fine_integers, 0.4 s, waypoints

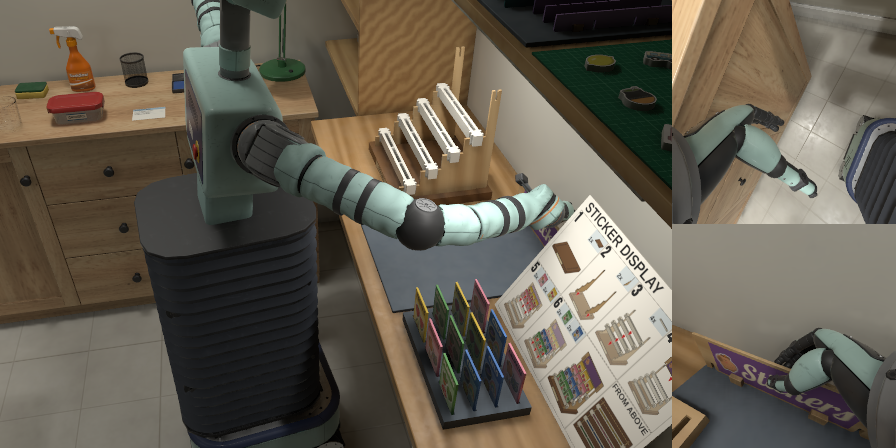R 654 -320 937, 8 61 -79, 99 -13 1, 15, tips 13 26 105, 17 53 106, 3 53 106. L 68 430 752, -24 -52 -82, -34 -74 57, 81, tips 13 10 103, 18 -89 104, 3 -90 105. Base. Camera -162 -1284 1844, 24 75 -62, 95 -32 -1
65377,-31986,93731,-19702,-17394,-6783,1455,1284,2565,10498,1749,5310,10578,320,5251,10556,6765,43017,75166,24792,-5462,-1731,8060,1272,1033,10331,1781,-8903,10426,342,-8953,10525,0,0,0

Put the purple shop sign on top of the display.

65390,-31992,93725,-19706,-17385,-6783,333,1340,3376,10396,1812,4860,10532,320,4818,10563,6782,43001,75167,24796,-5464,-1731,8060,1272,1032,10332,1784,-8903,10426,342,-8953,10525,6,8,0
